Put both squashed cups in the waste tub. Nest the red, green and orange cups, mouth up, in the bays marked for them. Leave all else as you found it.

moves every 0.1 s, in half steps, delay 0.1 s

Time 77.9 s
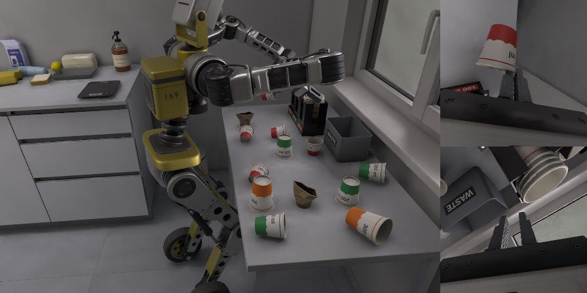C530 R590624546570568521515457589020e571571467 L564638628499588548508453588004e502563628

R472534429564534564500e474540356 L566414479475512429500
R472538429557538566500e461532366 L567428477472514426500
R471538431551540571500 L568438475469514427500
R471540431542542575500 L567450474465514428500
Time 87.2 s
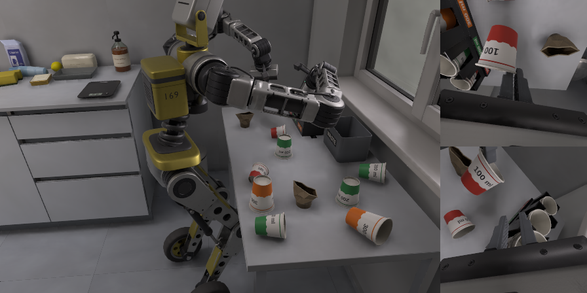C530 R573628569473565571542441569020e568596461 L547629587518595526405511528005e498560631

R479552427535452469500 L595450574555506485500
R479570440534460471500 L596458575555506485500
R480582458527468476500 L596468575557506487500e541486446
R485572480517480485500 L590492570554504487500
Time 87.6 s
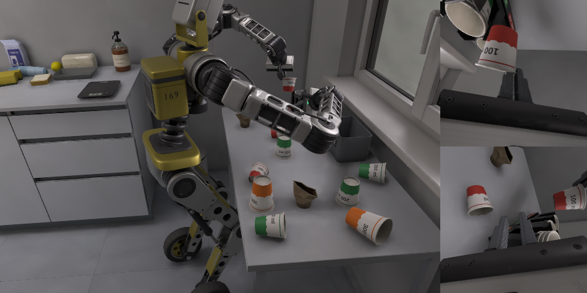C530 R568641552460552576500418557020e558610445 L569617605529572562407506536005e508554619

R491550495508490493500 L579516558547504489500
R496526502 L548532536528504494500
R499510502 L520534516512502497500
L505524504
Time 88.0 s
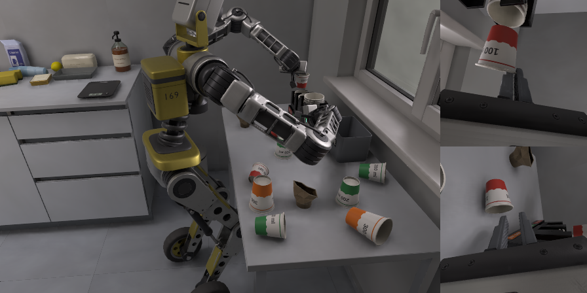C530 R567650551458550576493415552020e556614446 L583619615534551579408501539005e514558612

hold
hold
hold
hold
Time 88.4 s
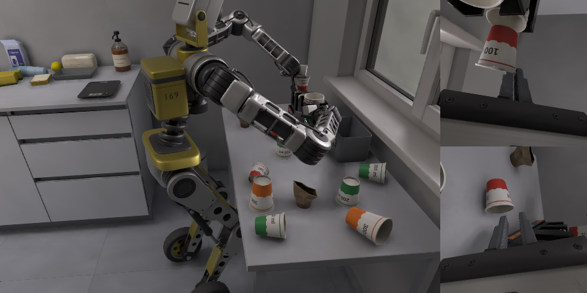C530 R566650551458550576493415552020e556614446 L583621615535549580408501539005e515560611

R492504509 L500516500
R487510520501498498500 L499532502
R484514526 L499542502
R485516529 L500544500497500500500
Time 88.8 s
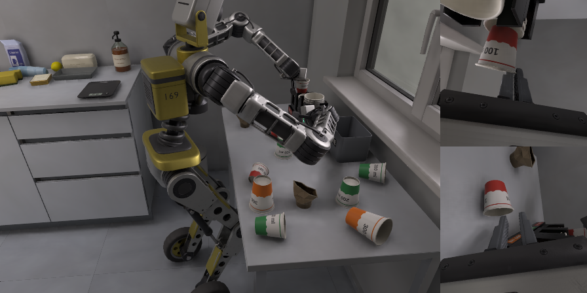C530 R564652554457550575492415552020e556616448 L583627615535550580408501539005e516563611

R483518527 L500546500
R484518526 L500542500
R489514520 L500532500
R493508512 L500520500
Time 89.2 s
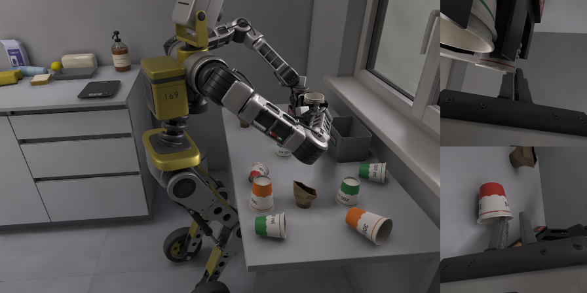C530 R561656560457550575492415552020e556618453 L583636615535551579408501539005e518568610

L500510500
R499500502 L500504500
hold
R502500501500500500480 L500500500500500500510
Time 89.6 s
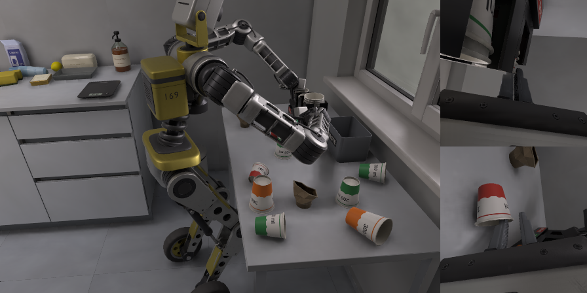C530 R561656560457550575492415552020e556618453 L583637615535551579408501539005e518569610

hold
R500500500
hold
hold
hold
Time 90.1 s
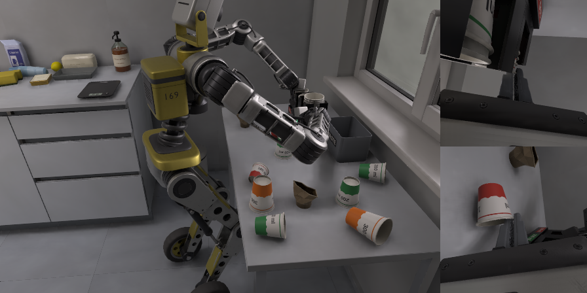C530 R561656561457550575492415552004e556618453 L583637615535551579408501539005e518569610

hold
hold
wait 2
R500490500 L500490500
R499474502e509482495 L496478502498498499505
